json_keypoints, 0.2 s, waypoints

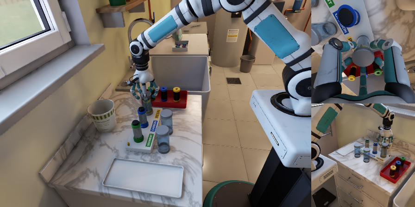R 641 -195 154, 0 0 -100, 15 -99 0, 66, tips 0 -41 147, 39 -12 147, 24 33 146, -24 33 147, -38 -12 146. Base. Camera 479 557 650, 12 -80 -59, -99 -9 -8
{"arm": {"points": [640.7, -195.3, 274.3, 634.3, -152.7, 154.4, 647.2, -237.3, 154.2], "thumb": [0.0, -40.8, 146.5], "index": [38.7, -12.5, 146.6], "middle": [24.0, 32.6, 146.3], "ring": [-24.1, 33.2, 146.7], "little": [-38.2, -11.9, 146.2]}, "base": [0.0, 0.0, 0.000]}

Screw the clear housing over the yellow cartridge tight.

{"arm": {"points": [640.1, -195.4, 274.4, 616.2, -159.5, 154.5, 663.6, -230.6, 154.2], "index": [38.2, -12.6, 146.5], "middle": [23.7, 32.1, 146.2], "ring": [-24.4, 33.4, 146.6], "little": [-38.6, -11.5, 146.1]}}
